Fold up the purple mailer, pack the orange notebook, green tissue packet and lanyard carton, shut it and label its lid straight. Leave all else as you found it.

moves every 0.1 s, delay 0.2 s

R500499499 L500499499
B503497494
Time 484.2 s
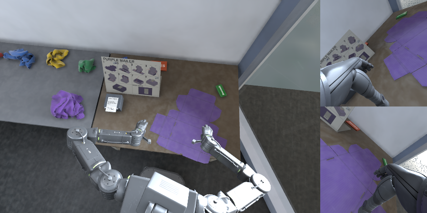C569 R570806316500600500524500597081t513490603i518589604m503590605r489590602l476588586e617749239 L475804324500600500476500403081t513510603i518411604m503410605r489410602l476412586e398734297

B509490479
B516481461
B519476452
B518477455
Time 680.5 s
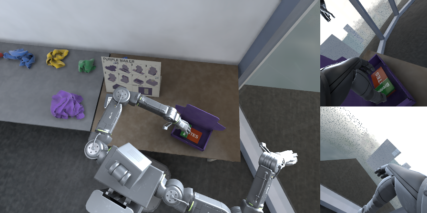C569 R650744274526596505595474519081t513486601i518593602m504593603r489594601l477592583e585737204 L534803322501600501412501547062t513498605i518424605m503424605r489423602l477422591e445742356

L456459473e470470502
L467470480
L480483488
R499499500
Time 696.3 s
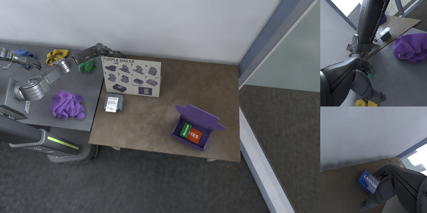C569 R420831480507599493595495531072t513499605i517583606m504584605r490584602l476583588e334780430 L282786430500600500400500490062t513498605i518424605m503424605r489423602l477422591e186728425

R514502497t500505501i500495501m500498500
R505500498t500511501i500496500m500497500
Rt500497499i501506498m499500500
Rt500495499
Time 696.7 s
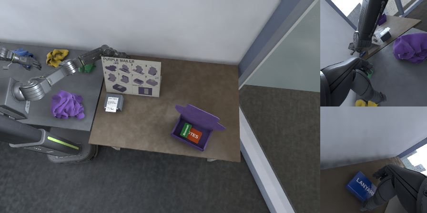C569 R428834479508599493595495531069t513499605i517579607m504583605r490584602l476583588e344779428 L282786430500600500400500490062t513498605i518424605m503424605r489423602l477422591e186728425

Rt500492499i501506498m500501500
Ri500504499
hold
hold
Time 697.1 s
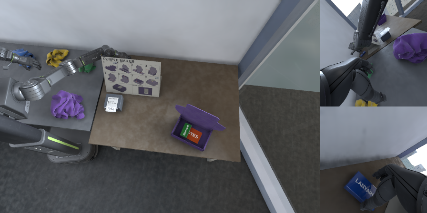C569 R429834479508599493595495531071t513498605i518581607m503582605r490584602l476583588e345779428 L282786430500600500400500490062t513498605i518424605m503424605r489423602l477422591e186728425

R499498500i500504499
hold
Ri500503499
hold
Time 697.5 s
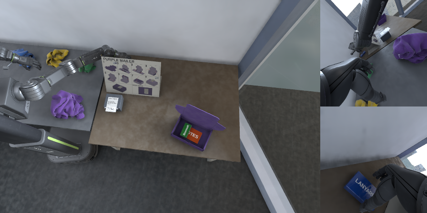C569 R429834479508599493595495531074t513496605i518583606m503582605r490584602l476583588e345779428 L282786430500600500400500491062t513498605i518424605m503424605r489423602l477422591e186728425

hold
R499504498
R499510498500501500500
R500515498
R500516498
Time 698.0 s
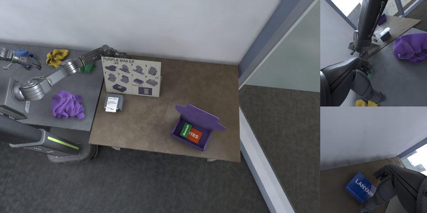C569 R429834479508599493595495531075t513496605i517583606m503582605r490584602l476583588e345779428 L282786430500600500400500490062t513498605i518424605m503424605r489423602l477422591e186728425

R500512498
hold
hold
Rt500502500i500501499m500497500r500496500l500498501
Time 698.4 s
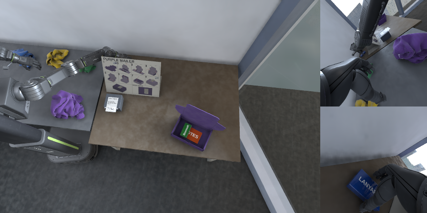C569 R429839479508599493595495531075t513496605i517583606m503582605r490584602l476583588e348780426 L282786430500600500400500490062t513498605i518424605m503424605r489423602l477422591e186728425

Rt500504500i500499499m500495500r500494500l500497502
Rt500504500i500500499r500494500
Rt500504500i500501499m500495500r500494500l500497501
Rt500504500i500503499m500495500r500494500
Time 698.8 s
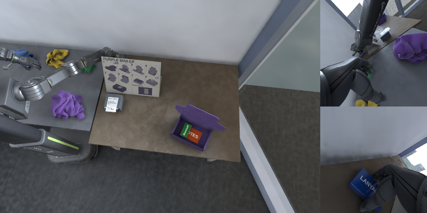C569 R429840479508599493595495531070t513498605i517581607m503580605r490580602l476581589e348781426 L282786430500600500400500490062t513498605i518424605m503424605r489423602l477422591e186728425

Rt500504500i500503498m500495500r500494500l500494502
Rt500504500i500508498m500495500r500495500l500490502
Rt500504500m500495500r500495500
Rt500504500m500495500r500495500
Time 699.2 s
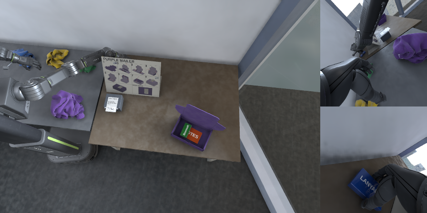C569 R429840479508599493595495531061t513503605i517579607m503574605r490573602l476577591e348781426 L282786430500600500400500490062t513498605i518424605m503424605r489423602l477422591e186728425

Rt500499500m500495500r500500501l500496500
Rt500502500i500499500m500499500r500504500l500506500
Rt500508500i500496501r500505500
Rt500514499i500494501m500499499r500503500
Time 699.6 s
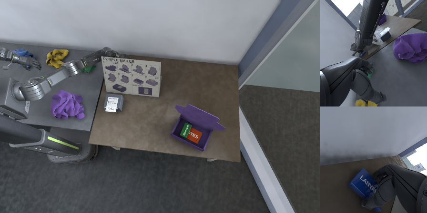C569 R429840479508599493595495531061t513504605i517587605m503569606r490569602l477568592e348780426 L282786430500600500400500490062t513498605i518424605m503424605r489423602l477422591e186728425

Ri500496501m500497499
Ri500496501m500492499r500498500l500499500
Ri500496501m500489499r500499500l500498500
Rm501488498r500498500
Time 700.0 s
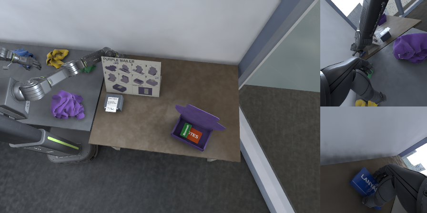C569 R429840479508599493595495531055t514509604i517581606m503573605r490573602l477574592e348781426 L282786430500600500400500490062t513498605i518424605m503424605r489423602l477422591e186728425

Rt499509500m501490499l500501499
hold
hold
R498489499 L487501501500496500500
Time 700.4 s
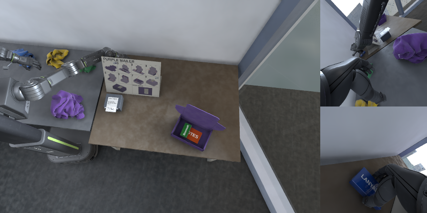C569 R429840479508599493595495531053t514509604i517577607m503571606r490572602l478569593e348781426 L282786430500600500400500490062t513498605i518424605m503424605r489423602l477422591e186728425

R494481499e487494508 L475502503500491500500
R483476500 L464502504500487500500
R469477501 L459502504500486500500
R459480502t498510499r500498500 L458503504500485500500
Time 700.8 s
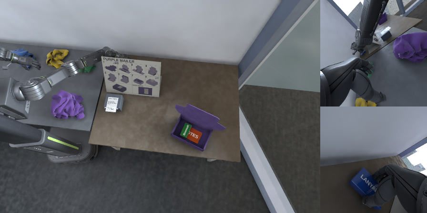C569 R429838479508599493595495531053t514509605i517577607m503571606r490572602l478569593e347780427 L280786431500600500401500487062t513498605i518424605m503424605r489423602l477422591e183728424

R454483503 L459503505500485500500
R452484503 L459503505500485500500
R452483502 L460503505500486500500
R453478498500499500500e453503499 L459503504500486501500
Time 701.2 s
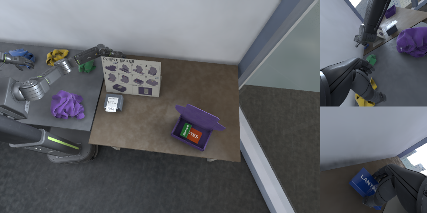C569 R419832480508599493595495531053t513509605i517577607m503571606r490572602l478570593e334780430 L267787433501600500404501472062t513498605i518424605m503424605r489423602l477422591e172729417

R455472494500498500500e457508493 L459504504500486501500
R458465488500496500500e462515487 L459503504500485501500
R461459483500495501500e470521482 L459503505500485500500
R462454480500494501500e477524479 L460503505500485500500
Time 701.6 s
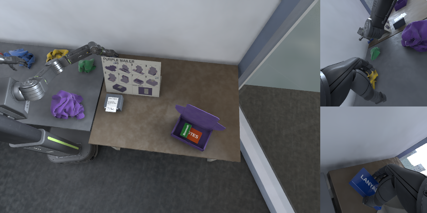C569 R404826481508599494595494531053t513508605i517577607m503571606r490571602l478570593e319781430 L255788435501600500409500458062t513498605i518424605m503424605r489423602l477422591e162731408

R463452479500493501500e485525478 L462503505500486500500
R463451479500492501500e490522479 L472502503500490501500
R463451479500492500500e483509488
R463451478499492500500e470491498
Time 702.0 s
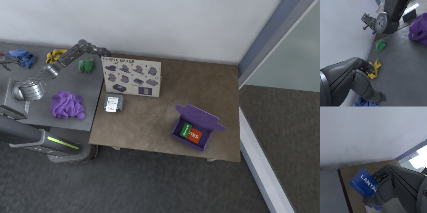C569 R393813475508599494593494536053t513508605i517577607m503571606r490571602l478570593e310788424 L242789437501600500417501444062t513498605i518424605m503424605r489423602l477422591e153733398

R466454479499493501500e461476506
R475465483499495501500e469477507
Re481484505
hold
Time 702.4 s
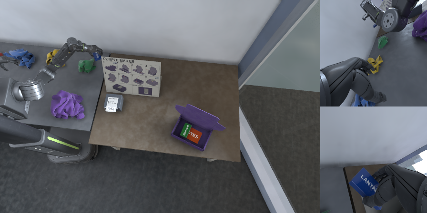C569 R381798469509599495590494544053t513508605i517577607m503571606r490571602l478571593e302788422 L238790437500600500420500440062t513498605i518424605m503424605r489423602l477422591e151733394

hold
hold
hold
hold
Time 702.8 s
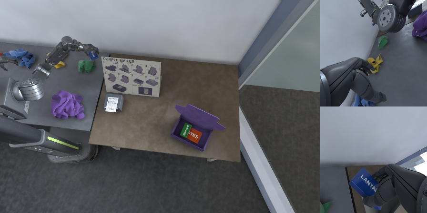C569 R377793467509599495589495546053t513508605i517577607m503571606r490571602l478571593e297785423 L238790437500600500420500440062t513498605i518424605m503424605r489423602l477422591e151733394

hold
hold
R502500500 L502500499
hold
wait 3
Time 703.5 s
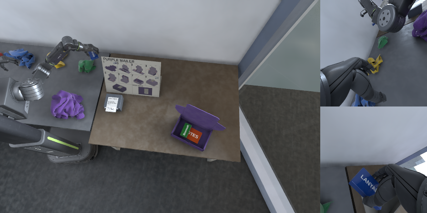C569 R378793467509599494589495546053t513508605i517577607m503571606r490571602l478571593e298784423 L238790437500600500420500440062t513498605i518424605m503424605r489423602l477422591e152733395

R501498498 L500497499
R501492498e500493500 L500492499e500490500
R501484499e500484500 L500484499e500482500
R500474499e500475500 L501474499e500474500
R500466499e500469502 L501466498e500469500
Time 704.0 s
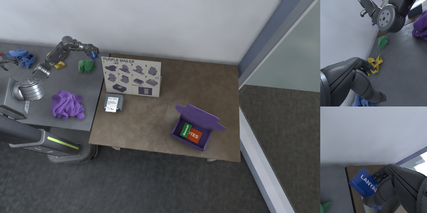C569 R378793467509599494589495546053t513508605i517577607m503571606r490571602l478571593e298784423 L238789438500600500420500440062t513498605i518424605m503424605r489423602l477422591e152733395

R500465499e500468502 L501465499e500468500
R501466499e501469502 L500466499e500468500
R501469499e500470501 L500469499e500470500
R501470499e500471500 L501470499e500471500
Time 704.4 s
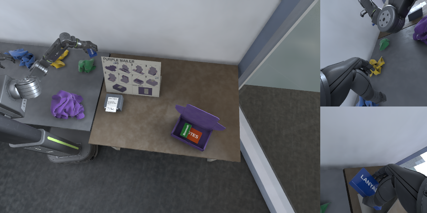C569 R378785467509599494589495546053t513508605i517577607m503571606r490571602l478571593e298776424 L238782437500600500420500440062t513498605i518424605m503424605r489423602l477422591e152724395

R500471499e500471500 L501471499e500472501
R500471499e500472499 L501471499e500472501
R500473499e500472498 L500473499e500472501
R501478499e499475497 L500478499e500475501
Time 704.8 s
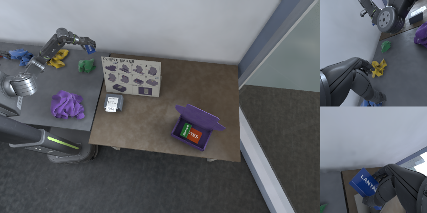C569 R378774467509599494589495546053t513508605i517577607m503571606r490571602l478571593e298766424 L238771438500600500420500440062t513498605i518424605m503424605r489423602l477422591e152715394

Le500483501
hold
hold
L501498499
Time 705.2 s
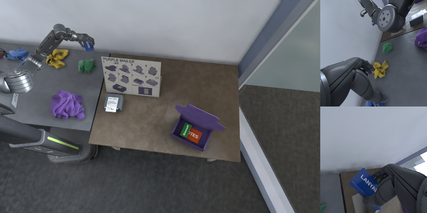C569 R378767467509599494589495546053t513508605i517577607m503571606r490571602l478571593e298759423 L238764438500600500420500440062t513498605i518424605m503424605r489423602l477422591e152707395

hold
hold
R500499498
B494500499
B485499496
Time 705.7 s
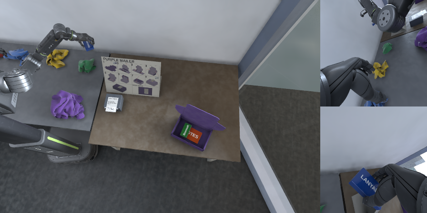C569 R378767467509599494589495546053t513508605i517577607m503571606r490571602l478571593e298758423 L238763437500600500420500440062t513498605i518424605m503424605r489423602l477422591e152706395

B473498492
B462498489
L502498494501500500500 B452498487
B444498485
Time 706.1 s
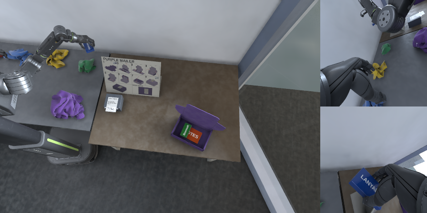C569 R380767461509599494589495545053t513508605i517577607m503571606r490571602l478571593e299758418 L240764433500600499420500441062t513498605i518424605m503424605r489423602l477422591e153706390

B438497483
B434497482
L501499500 B431497481
B430497481
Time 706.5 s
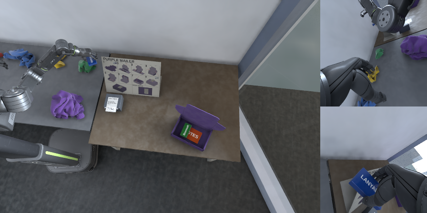C569 R388767433508599494591495541053t513508605i517577607m503571606r490571602l478571593e305758394 L247763411500600500417500444062t513498605i518424605m503424605r489423602l477422591e158706373

B431497481
B434497482
L500500500 B439497483
B446498485
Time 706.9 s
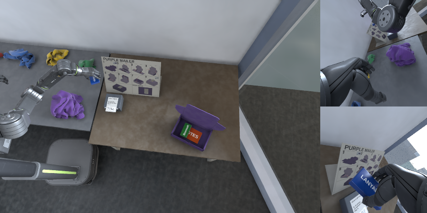C569 R396767398508599494593495536053t513508605i517577607m503571606r490571602l478571593e312758364 L254763384500600500414500449062t513498605i518424605m503424605r489423602l477422591e163706351

B454498487
B464498490
B474498493
B485499496
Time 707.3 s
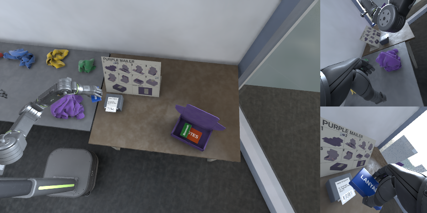C569 R401766372508599493594495533053t513508605i517577607m503571606r490571602l478571593e316758339 L259763363500600500412500452062t513498605i518424605m503424605r489423602l477422591e167706333

B495499497
B500494495
B501486490
B500476483
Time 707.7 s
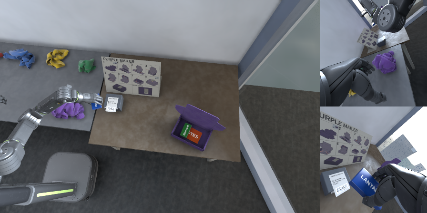C569 R403766359507599493595495531053t513508605i517577607m503571606r490571602l478571593e317758331 L261763354500600500411500454062t513498605i518424605m503424605r489423602l477422591e168706327

B499468477
B498460471
B498454467
B498447462
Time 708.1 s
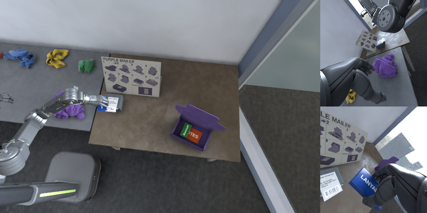C569 R416766354508599493596495526053t513508605i517577607m503571606r490571602l478571593e329758328 L273764355501600500409500458062t513498605i518424605m503424605r489423602l477422591e180706332

B497442458
B497437455
B497433452
B496430450
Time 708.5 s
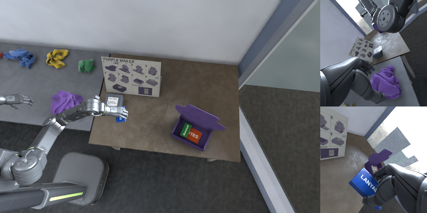C569 R442766339507599492598495518053t513508605i517577607m503571606r490571602l478571593e357758319 L300763352500600500406500466062t513498605i518424605m503424605r489423602l477422591e210706338

B496428448
B496428447
B496428447
B496429448
